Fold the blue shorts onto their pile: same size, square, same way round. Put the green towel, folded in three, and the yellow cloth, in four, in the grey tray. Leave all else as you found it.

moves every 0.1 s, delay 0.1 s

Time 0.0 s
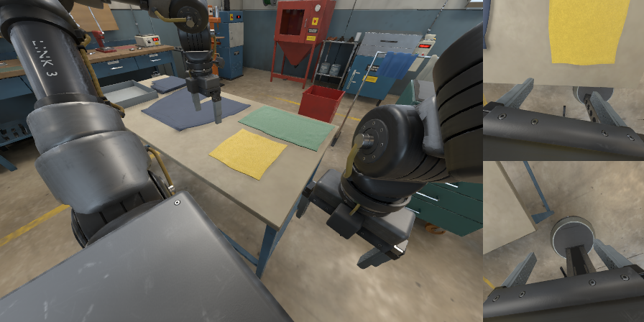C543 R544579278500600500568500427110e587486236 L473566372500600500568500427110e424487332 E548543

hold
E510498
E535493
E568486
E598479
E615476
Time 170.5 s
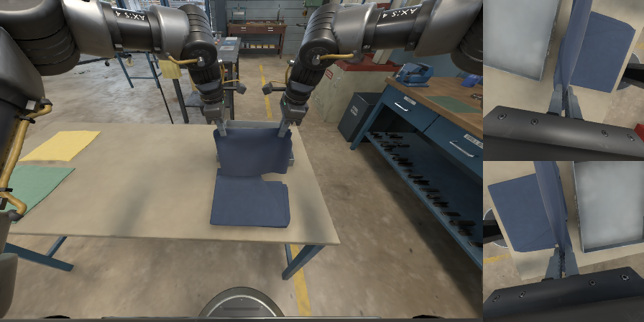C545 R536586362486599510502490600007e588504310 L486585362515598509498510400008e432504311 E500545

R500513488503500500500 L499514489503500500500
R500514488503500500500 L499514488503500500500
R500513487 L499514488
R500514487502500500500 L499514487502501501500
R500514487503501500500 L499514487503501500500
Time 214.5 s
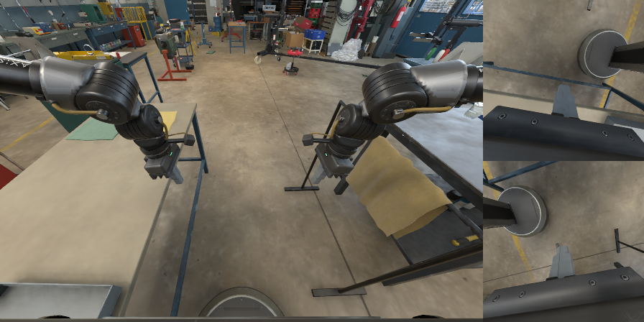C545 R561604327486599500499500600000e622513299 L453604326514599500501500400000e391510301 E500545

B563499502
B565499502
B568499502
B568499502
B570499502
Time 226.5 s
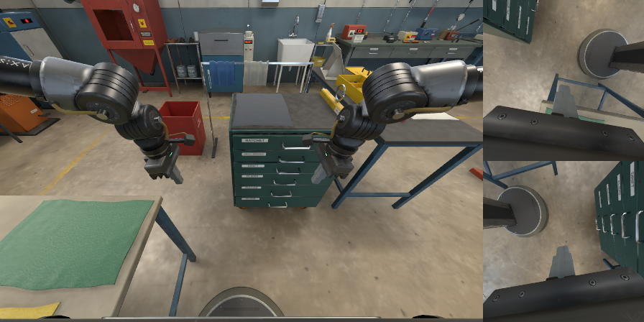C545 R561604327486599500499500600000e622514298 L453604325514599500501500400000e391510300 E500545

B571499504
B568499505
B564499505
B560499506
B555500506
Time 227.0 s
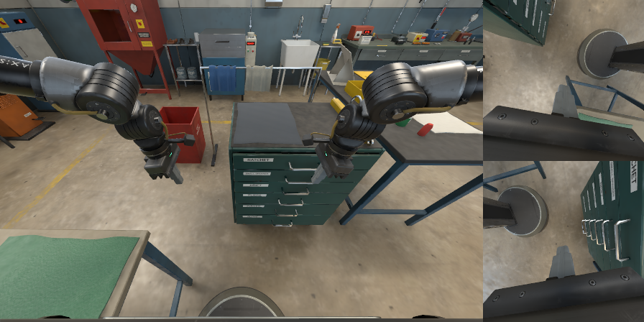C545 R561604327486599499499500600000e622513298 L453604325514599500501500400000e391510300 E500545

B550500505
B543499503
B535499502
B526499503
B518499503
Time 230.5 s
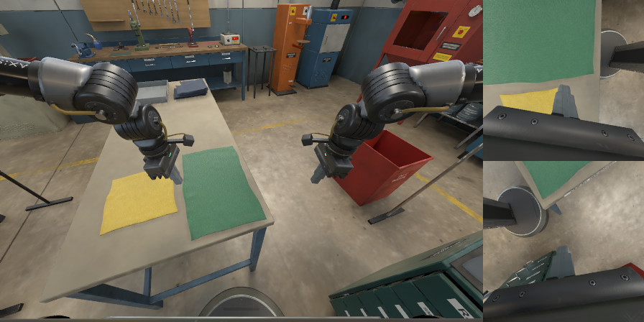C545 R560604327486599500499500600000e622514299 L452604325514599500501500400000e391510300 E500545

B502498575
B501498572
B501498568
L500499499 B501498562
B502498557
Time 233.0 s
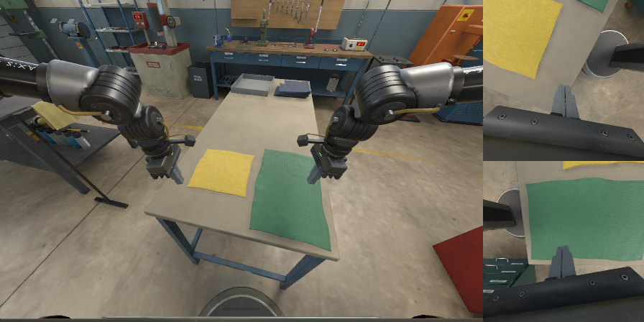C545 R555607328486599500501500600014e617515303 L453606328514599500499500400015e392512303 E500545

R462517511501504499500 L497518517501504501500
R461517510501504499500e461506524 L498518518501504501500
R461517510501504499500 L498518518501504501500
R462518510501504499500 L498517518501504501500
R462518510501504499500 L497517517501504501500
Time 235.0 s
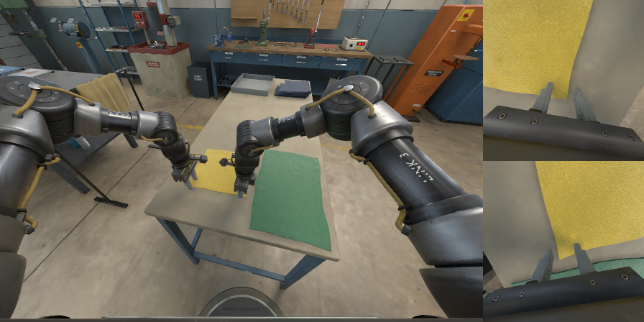C545 R502642342492600505520497598040e558541325 L449642353509600501480503402040e404539318 E500545

hold
R501504500 L500504500
R500508500 L500507500
R500510500 L500510500
R500509500 L500509500e499510501
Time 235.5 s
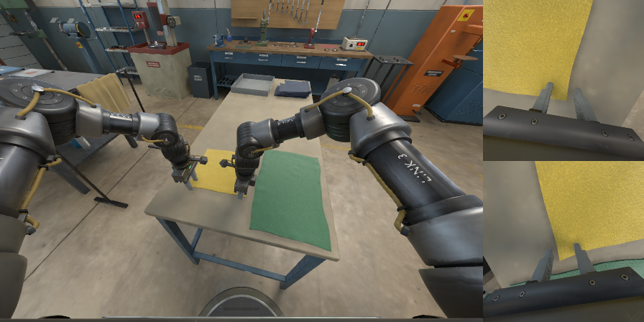C545 R502645342492600505520497598040e558543325 L449645353509600502480503402040e404541318 E500545

Le497508500
L500503499
R500503500
hold
hold
R500502501500500500487 L500503501499500500487
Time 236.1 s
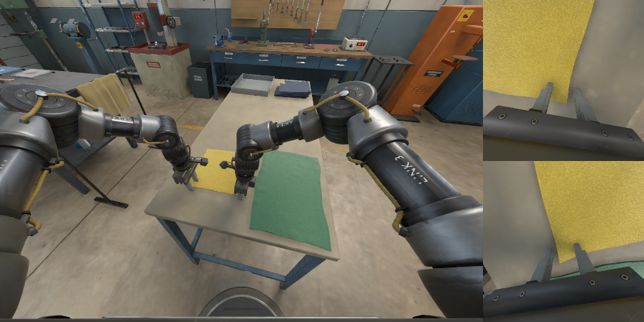C545 R502646342492600506520496598040e558544326 L449646353509600502480504402040e403543318 E500545

R501502502 L500502502
R501502503 L500502502
R501502503 L500502502
R500502502 L500502502
R501502503 L500503503
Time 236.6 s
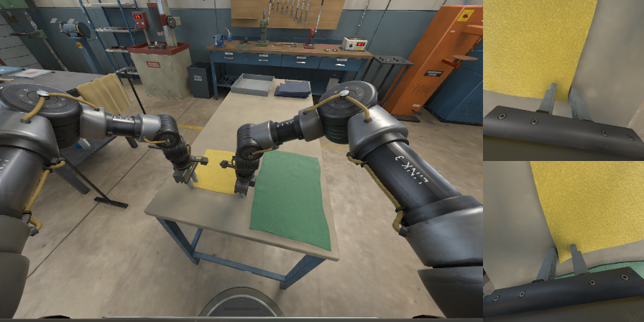C545 R502646343492599506520496598027e558544326 L450645354509600502480504402027e404543319 E500545

hold
hold
hold
R500502502499500499490 L500502501500500500490
R501502503499500499490 L500502502500500500490
R501502503500500500490 L500502503500500500490
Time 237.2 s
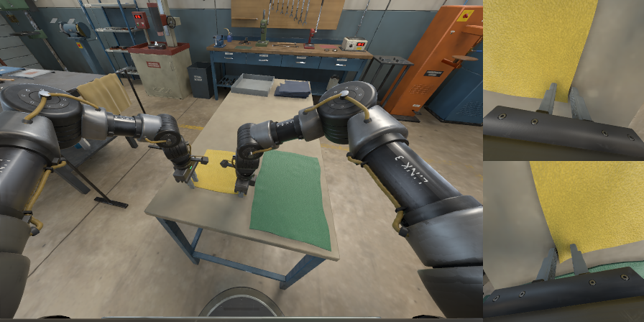C545 R502646344492600505520496598027e557544326 L450645355509600502480504402027e404543319 E500545

R501502503500500500490 L501503504
R501502502500500500496 L501503503499500501496
R501503503
hold
R501502502499500500500 L499503501
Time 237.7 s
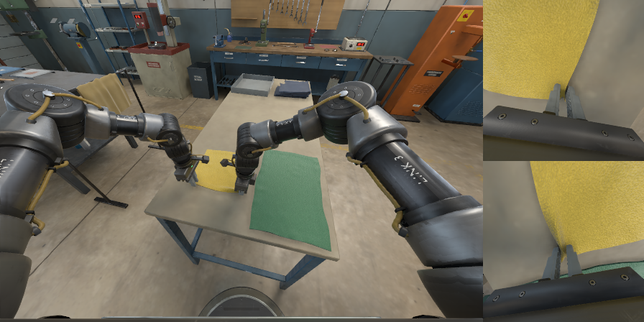C545 R502646345492600506520496598013e558544326 L450645356509600502480504402014e405543319 E500545

hold
hold
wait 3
R501502502500500500493 L500503502500500500493
R501502503500500500493 L500503503500500500493
R502503504500500500493 L500503504500500500493
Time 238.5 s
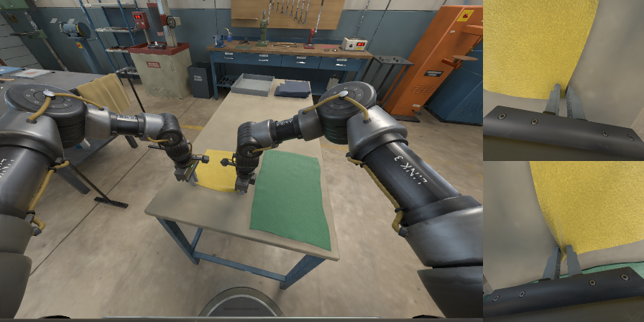C545 R502645346492600506520496598011e558544326 L450645356509600502480504402010e406543319 E500545

R502503503 L500503503
hold
hold
R501503501499500499490
hold
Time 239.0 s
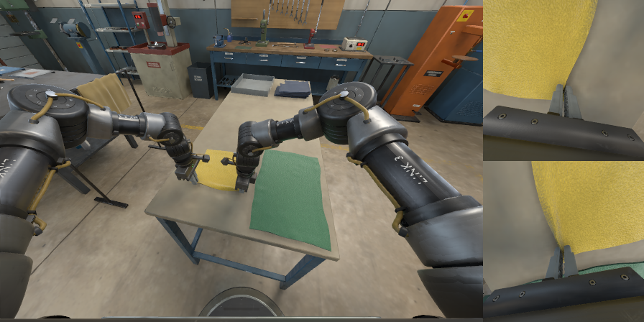C545 R502645347492599506520496598005e558544326 L451645357509600502480504402006e406543320 E500545

hold
R501498500500500500500 L499498500
R501493499 L499493499
R500486497 L498486497
R500480495 L499480495
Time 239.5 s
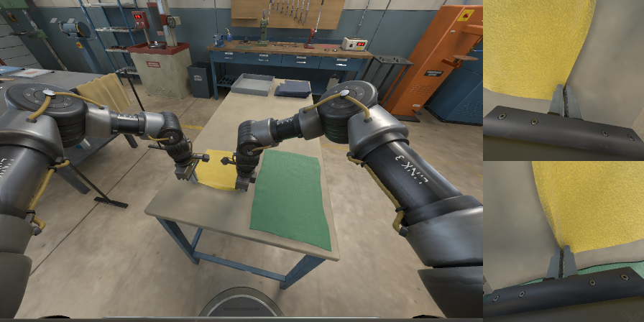C545 R502644346492600505520497598004e559542325 L450644356509600502480504402005e405541318 E500545

R499477494e501480497 L499477494
R499477494 L499477494
R499478495 L499477496499500500500
R499478496499500500500 L499478496
R500477496498500500500 L499477496498500500500e500482496
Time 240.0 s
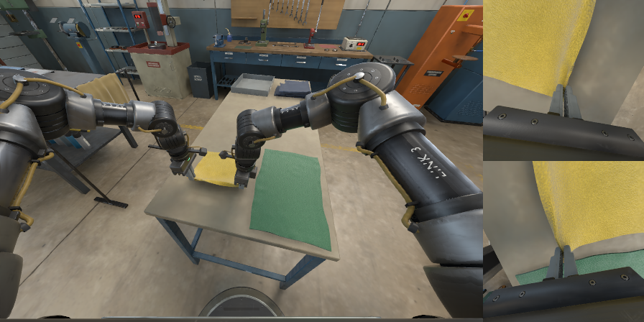C545 R502633343492600505520497598004e560533324 L450632354509600501480503402005e402534316 E500545

R500477495 L499477495
R499477495499500500500 L499477495498500501500
R499478495498500500500 L499479496
R499482497 L499482497
R500487498 L499487498499500500500
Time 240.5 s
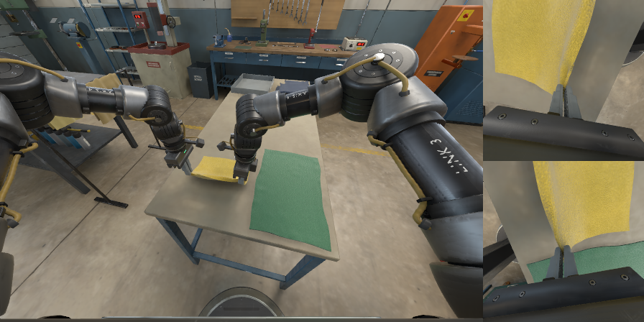C545 R502623342492600503520499598004e561527323 L449623352509600499480501402005e402527314 E500545

R500493499 L499493499
L500497500
hold
hold
hold
R501500504499500500500 L501500504499500500500
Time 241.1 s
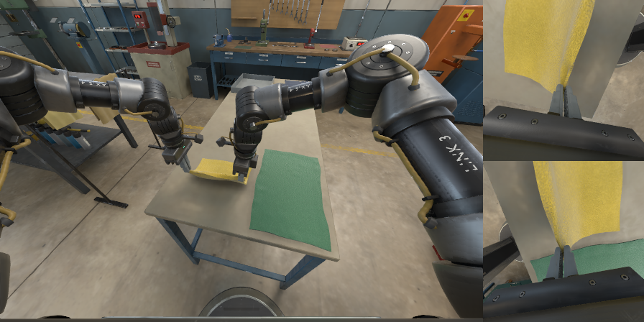C545 R501619341492600502520500598004e561525322 L449619352509600498480500402005e402525313 E500545

R502500508 L502500509
R504500515498500501500 L503500515498500501500
R504500519497500501500 L504500519497501501500
R505500521497501501500 L504501521497501501500
R504502520497501500500 L504502522498500501500
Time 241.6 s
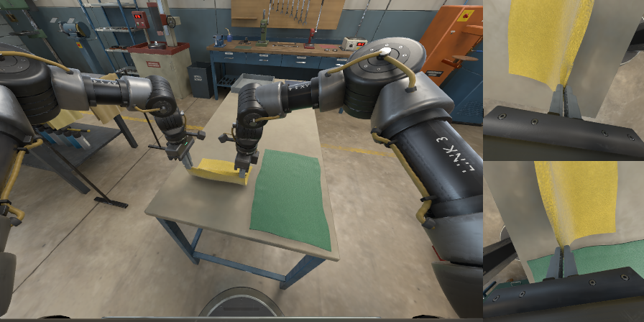C545 R503619347491600499520503598004e561527322 L451619358508600495480496402005e409526317 E500545

R504506519 L503506521499500501500
R503510518 L503510519
R504513518 L504513519
R504513518e493509501 L504513519500501500500
R504513518500501500500e492509501 L504512519
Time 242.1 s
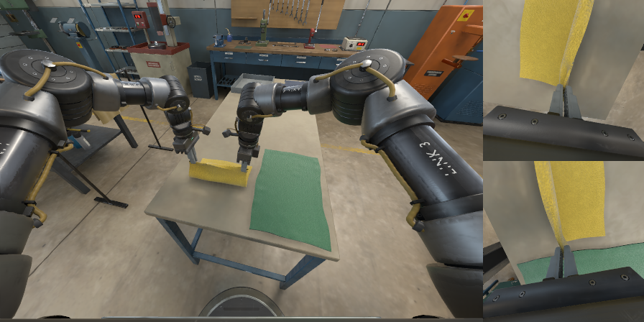C545 R504623357491600497521505598004e557532323 L452623368508599493479494402005e420532321 E500545

R504512517 L504512518
R504512517 L503512518e523521507
R504513517 L503514518e525523506
R503515517501501500500 L503515518501500500500e524525505
R504516516502501500500 L503516517502501500500
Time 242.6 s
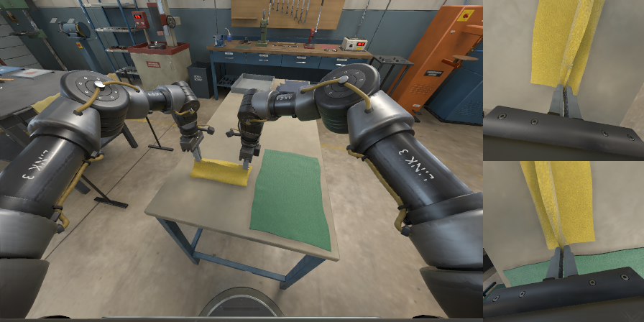C545 R506629366491600497522505598004e552538324 L454629377508599492478494403005e432542324 E500545

R504517514 L503517515503501500500
R503517514502500499500 L503518514503500500500
R503518513503500499500 L502518514
R503517513e492521500 L503518514502500500500
R503515511502500500500e494520499 L503515512502500500500
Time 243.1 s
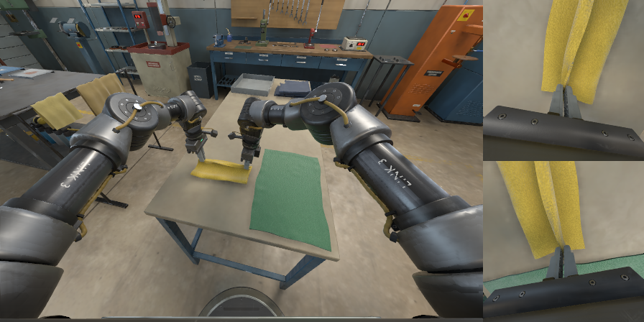C545 R508638373491600500522502598004e548547324 L456638385508600495478497402005e443554325 E500545

R503511508e495516499 L502511509502500500500
R501505504501500499500
R500502501
R500499500
hold
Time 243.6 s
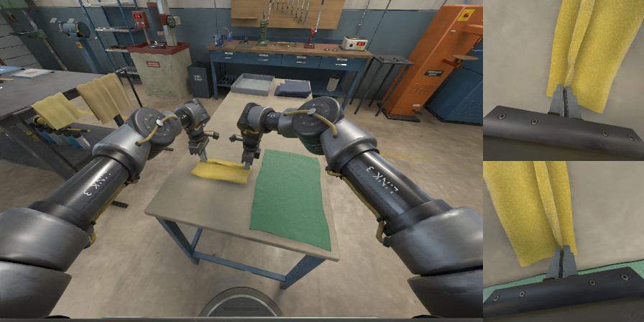C545 R508642376492600502522500598004e546551324 L456642388509600498478500403005e446557325 E500545

hold
R501500502503501500525 L500501502503500500525
R501500504505501499500 L500501504505500499500
R502500505506500498500 L500501505507500498500
R501500505506500498500 L501500506507500498500
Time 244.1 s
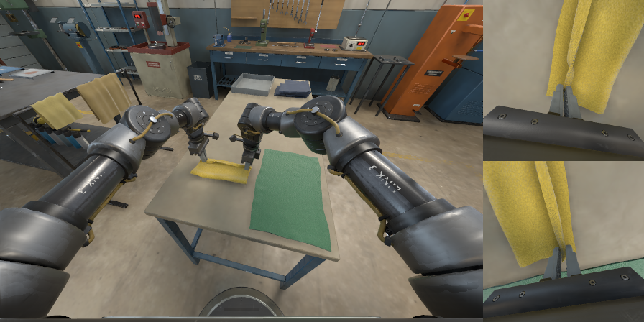C545 R508642377492600505523497597018e548550324 L456642388509600501478503403008e442556325 E500545

R501500505507500498500 L501500506507500498500
R500500505506500499500 L502500505506500499500
R501500503504500499500 L502500503504500499500
R500500501502500500500
R500500500
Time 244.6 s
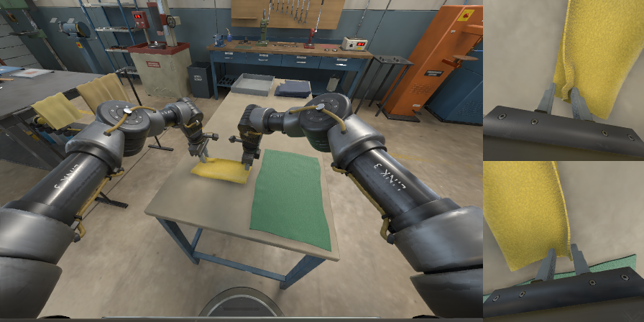C545 R509642379495599515523486596029e550549325 L457642391512599511478514403030e433554325 E500545

hold
hold
R501500504503500499500 L501500504504500499500
R502500509507500498500 L502501509508500499500
R504499515512500497500 L503501515512500497500
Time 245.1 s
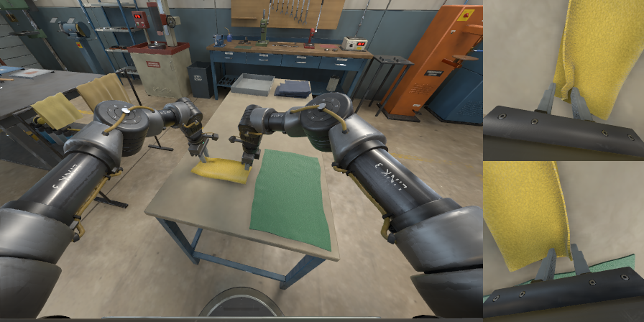C545 R509642380495598518522483596029e550549325 L457642392512598514478517404030e429554325 E500545

R505499520516500496500 L505502520515500496500
R506497524518500496500 L506500525517500496500
R505494524516500496500 L506497524517500496500
R503484512510500498500e507495501 L502485512
R499473496503500499500 L499472496503500499500
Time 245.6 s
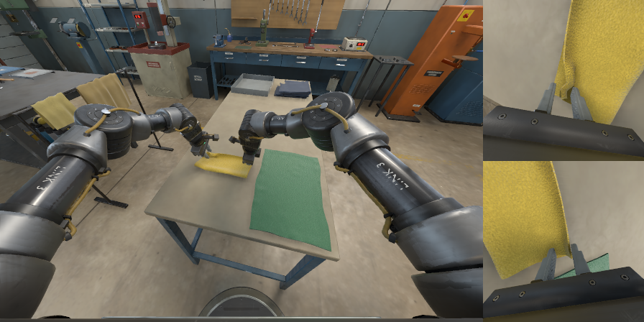C545 R512641390501591542521458589029e552548325 L459642402518591538480541411030e420555324 E500545

R500467484498499501500 L498463485498500500500
R504469479496499501500 L498467477497500501500
R513480474496498501500 L500478470496499500500
R521490470495498501500 L501489465494498500500
R526495466494497501500 L502495461493497500500
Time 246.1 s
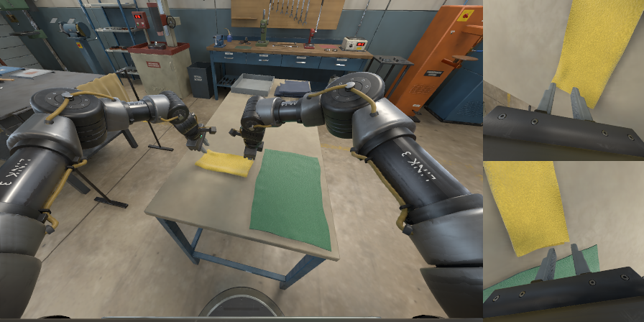C545 R513628383500592540520461590029e560539325 L459628394517591537480540410030e412545322 E500545

R526495465494497502500e538486497 L503495460494497500500
R526495465494497502500e537486495 L502494459494497500500
R526494465494497501500 L502494459494497500500
R525495465494496501500 L502495460494497500500
R525495466494496501500 L503495461494497500500
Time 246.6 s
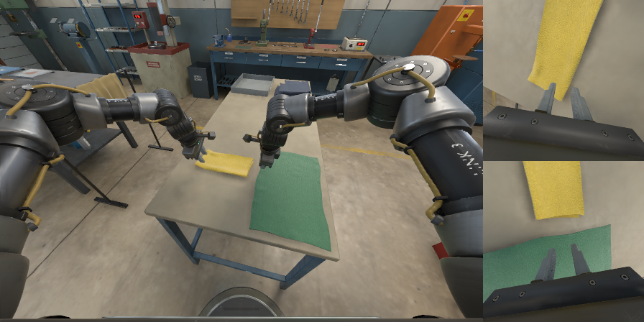C545 R526625366496595532516469594029e579532323 L460625374516595528485530406030e404540318 E500545

R527495466493497501500 L503495460493497500500e492491495
R527495466493497501500 L503495459493497500500
R526494465494497502500 L502494459494497500500
R526495465494497502500e533493486 L502494460494498500500
R526494465494497501500 L502494460494497500500
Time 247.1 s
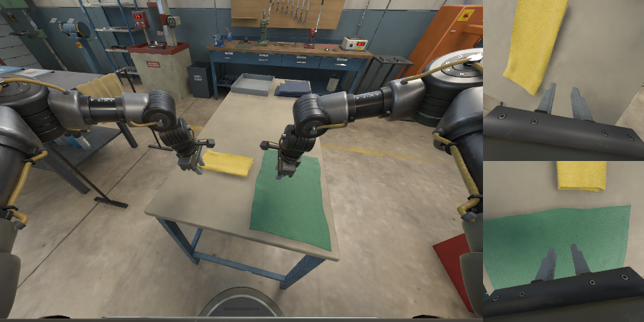C545 R541622347492597521510480597029e601528317 L461622352515597519491520402030e398536315 E500545

R525494466494497501500 L503495460494497500500
R526495465494497501500 L503495459494497500500
R526494466494497501500 L503494460493498500500e498492497
R526494466494496501500 L502494461493497500500e499491497
R526494466494497501500 L502494460494497500500
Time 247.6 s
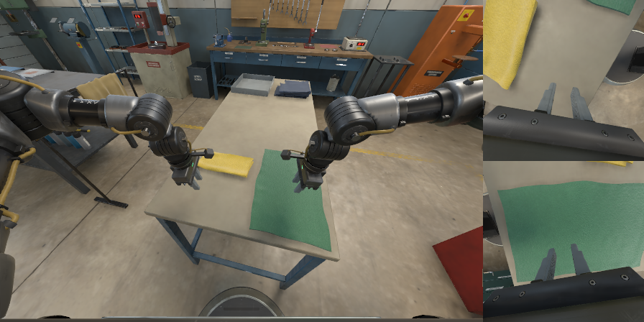C545 R554619330489599511505490599029e617525308 L463619332514599510496510401030e396533313 E500545

R526494465494497501500 L502494459494497500500
R525495467494497501500e529498476 L503494462494498500500
R521496472495497501500e523498479 L502495468495498500500
R515497480496498501500 L501496476496498500500
R508498489 L501498487
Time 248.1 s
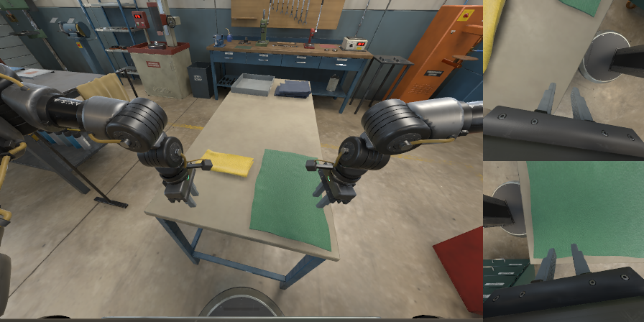C545 R566617315486599502500498600029e630525297 L464616314514599502500502400030e396530312 E500545

hold
hold
hold
hold
B500500495
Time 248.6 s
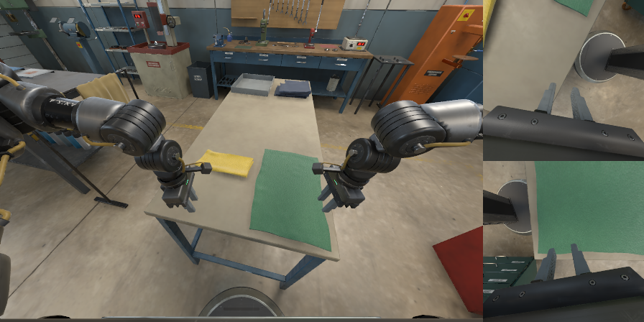C545 R567616313486599500500500600029e631525296 L464616312514599500501500400030e396530312 E500545

B500500483
B500500464
R502500499 B500500448
L503499500 B500500437
B500500436
